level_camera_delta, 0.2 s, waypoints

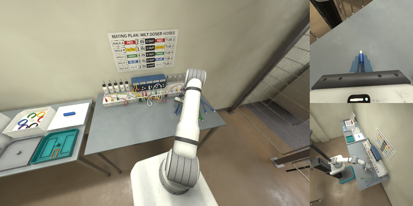R 194 728 572, -36 72 -60, -86 0 52, 13. Base. Head -17 47. Camera 747, 0 73 68, 100 0 0

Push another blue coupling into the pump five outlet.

R496463506510495491487 B500500500 E500499
